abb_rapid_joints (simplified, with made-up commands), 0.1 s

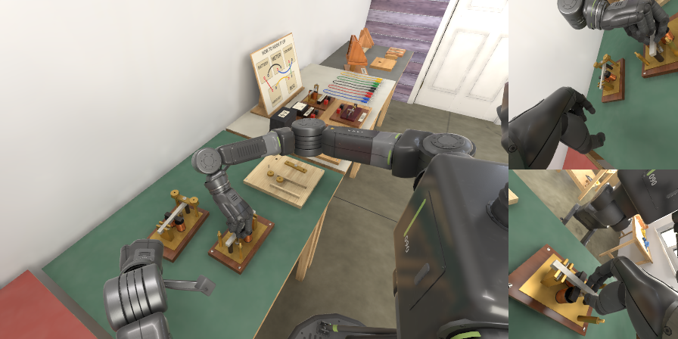R joints 77 23 -77 68 113 -102 -122, 454 -86 81, 4 21 -98, -97 23 1, 7, tips 16 35 124, 24 57 125, 7 57 125, -10 43 56, -22 41 51. L joints 67 41 -56 96 70 -60 -21, 571 130 162, 33 2 -94, -45 88 -14, 25, tips 15 -19 124, 15 -74 125, 6 -44 75, -10 -40 66, -21 -39 60. Torso joints 318. Base. Camera 268 327 713, 23 -71 -66, -95 -32 0
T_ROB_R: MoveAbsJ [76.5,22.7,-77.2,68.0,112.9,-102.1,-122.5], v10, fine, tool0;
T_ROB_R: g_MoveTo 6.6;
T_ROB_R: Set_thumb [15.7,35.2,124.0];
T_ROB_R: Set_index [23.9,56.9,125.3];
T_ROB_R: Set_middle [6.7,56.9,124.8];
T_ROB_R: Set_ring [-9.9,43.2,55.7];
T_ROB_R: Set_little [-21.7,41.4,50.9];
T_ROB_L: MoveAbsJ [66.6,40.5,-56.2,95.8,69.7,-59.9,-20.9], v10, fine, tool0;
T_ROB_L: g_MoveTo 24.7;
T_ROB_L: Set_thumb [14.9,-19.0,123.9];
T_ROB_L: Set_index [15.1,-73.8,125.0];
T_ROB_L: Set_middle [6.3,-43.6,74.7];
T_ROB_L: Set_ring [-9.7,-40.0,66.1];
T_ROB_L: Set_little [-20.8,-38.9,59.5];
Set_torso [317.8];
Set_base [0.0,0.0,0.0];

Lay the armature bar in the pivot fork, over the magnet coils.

T_ROB_R: MoveAbsJ [76.5,22.9,-77.2,68.3,112.8,-102.0,-122.3], v20, fine, tool0;
T_ROB_R: g_MoveTo 0.0;
T_ROB_R: Set_thumb [15.7,40.2,122.5];
T_ROB_R: Set_index [23.4,53.9,124.3];
T_ROB_R: Set_middle [6.2,53.9,123.8];
T_ROB_R: Set_ring [-10.0,43.4,55.3];
T_ROB_R: Set_little [-21.0,40.6,51.6];
T_ROB_L: g_MoveTo 24.9;
T_ROB_L: Set_thumb [14.8,-18.8,123.9];
T_ROB_L: Set_index [15.0,-73.9,125.0];
T_ROB_L: Set_middle [6.5,-43.2,73.9];
T_ROB_L: Set_ring [-9.8,-40.1,65.9];
T_ROB_L: Set_little [-20.6,-38.8,59.6];
Set_base [0.0,0.1,0.0];
